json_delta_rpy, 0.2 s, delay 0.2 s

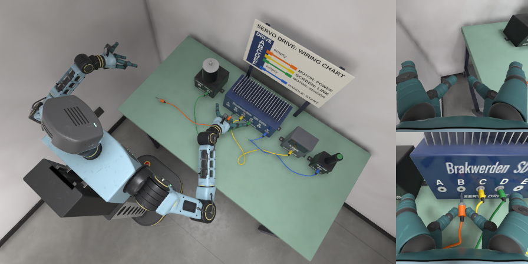R 576 -233 70, 87 0 -50, 0 -100 1, 112, tips 19 -86 120, 19 86 120, -19 13 131, -19 -14 132. L 474 368 144, 83 -17 -53, -20 -98 0, 112, tips 19 86 120, 19 -86 120, -19 -18 131, -19 18 131. Base. Camera 128 -391 1187, 24 20 -95, 63 -78 0

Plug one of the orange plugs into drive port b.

{"right": {"position": {"x": 5.2, "y": 0.1, "z": -0.6}}}
